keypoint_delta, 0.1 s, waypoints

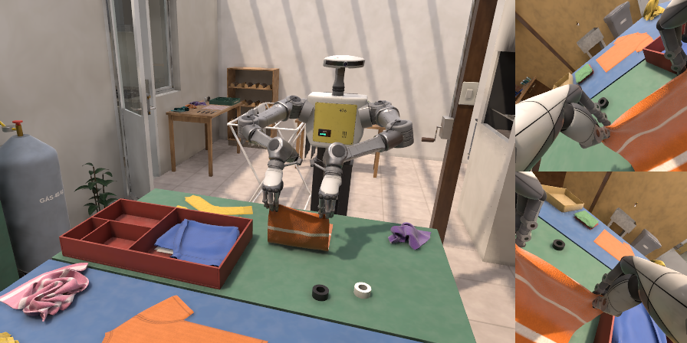R 77 604 1265, 0 100 1, -29 1 -96, 0, tips 17 41 135, 26 55 136, 9 55 138, -11 51 132. L 258 603 1209, 0 100 0, 29 0 96, 0, tips 17 -39 134, 26 -54 136, 2 -52 135, -11 -50 131. Base. Camera 1595, 1 34 94, 100 -2 0

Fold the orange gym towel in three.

R500502499499500499499500499t505537483i495482491m496485492r500500500 L499502499502500503499500494t504468484i493522490m503510494r500498501 B499500500
